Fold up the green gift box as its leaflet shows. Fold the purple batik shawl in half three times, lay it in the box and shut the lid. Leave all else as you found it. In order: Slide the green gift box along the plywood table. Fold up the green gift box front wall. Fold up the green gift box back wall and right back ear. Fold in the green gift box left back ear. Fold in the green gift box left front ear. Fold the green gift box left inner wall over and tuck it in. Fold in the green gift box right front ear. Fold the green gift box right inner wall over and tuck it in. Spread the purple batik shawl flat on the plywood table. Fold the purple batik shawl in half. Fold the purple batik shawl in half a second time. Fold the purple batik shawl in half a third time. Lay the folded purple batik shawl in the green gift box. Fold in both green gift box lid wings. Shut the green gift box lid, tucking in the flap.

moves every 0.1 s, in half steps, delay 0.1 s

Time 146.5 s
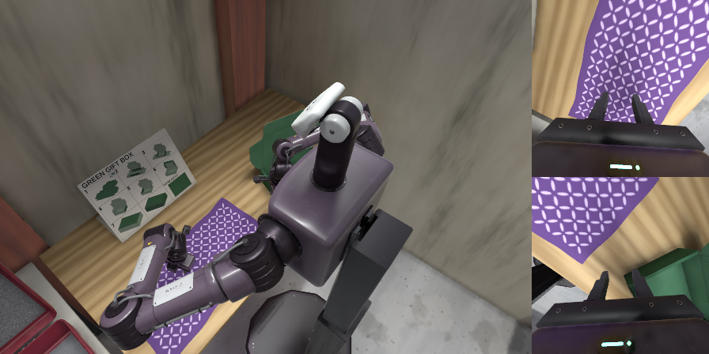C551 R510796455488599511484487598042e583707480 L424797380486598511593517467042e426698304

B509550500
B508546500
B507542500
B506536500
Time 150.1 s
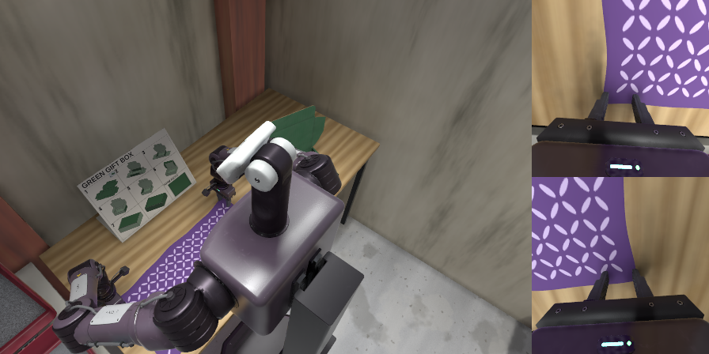C551 R458828476500600500423500564042e512716446 L369828359500600500576500436042e398712308

R502504498 L502504498
R502506498
R502508498 L502506498
hold
hold
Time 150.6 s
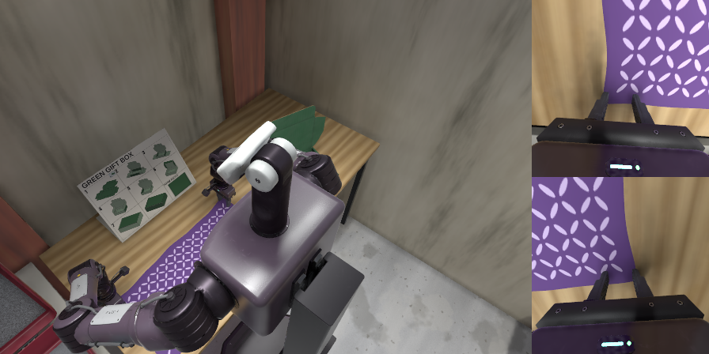C551 R458828476500600500423500564042e511716446 L369828359500600500577500436042e398712308

R504508497500500500497 L502506498500500500497
R506508497 L503506495
R507508495 L505506493
R509508493 L507506493500500500497
R511508490500500500497 L509506491
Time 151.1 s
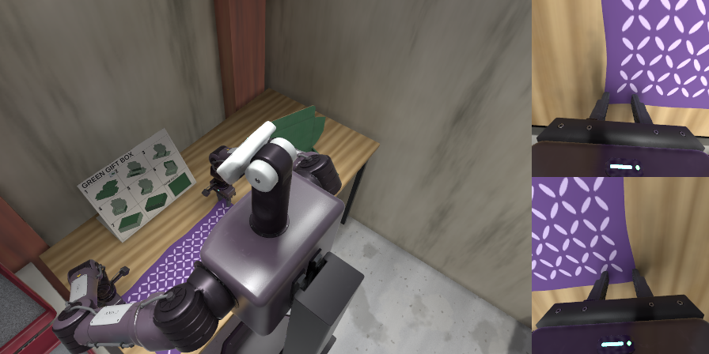C551 R458828476500600500423500564039e512716447 L369828359500600500577500436039e398712307

R513506490 L509506491500500500497
R511508492500500500497 L511506490
R509506493 L509506493500500500497
R511506492500500500497 L509506493
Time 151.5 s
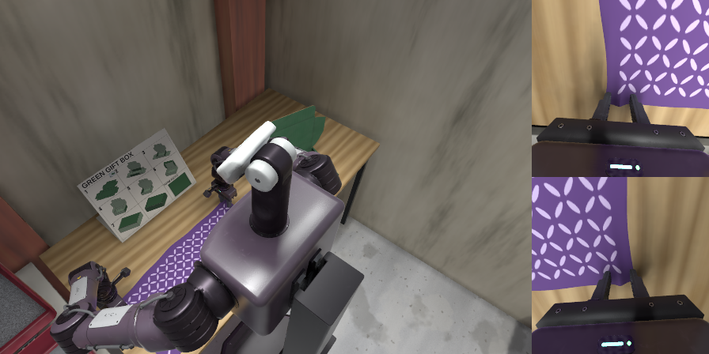C551 R460828475500600500423500564033e515716448 L371828357500600501576500436033e397712305

R511506492 L509508491498500500497
R509506493500500498497 L509506491
L507506493500500500497
R505506495500500500497
